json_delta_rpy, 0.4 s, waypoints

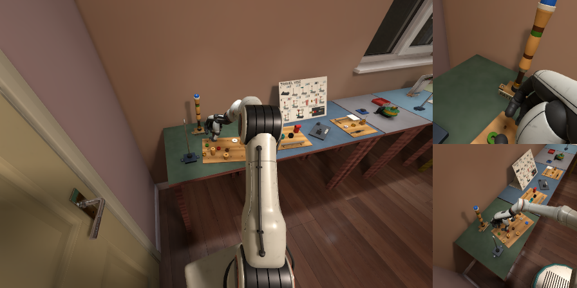R 778 -91 78, -5 37 -93, 99 11 0, 20, tips 24 38 155, 24 95 156, 9 62 105, -14 58 93, -30 55 84. Camera 21 128 738, 70 -25 -67, -34 -94 0

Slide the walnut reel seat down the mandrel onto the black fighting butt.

{"arm": {"position": {"x": 23.7, "y": -41.0, "z": 10.2}, "rotation": {"roll": 0.0, "pitch": 0.1, "yaw": -1.5}, "thumb": {"thumb_x": -0.1, "thumb_y": 0.1, "thumb_z": 0.0}, "index": {"index_x": 0.1, "index_y": -0.8, "index_z": -0.1}, "middle": {"middle_x": 0.0, "middle_y": 0.0, "middle_z": 0.9}, "ring": {"ring_x": -0.1, "ring_y": -0.1, "ring_z": 0.3}, "little": {"little_x": 0.3, "little_y": 0.6, "little_z": 1.0}}}
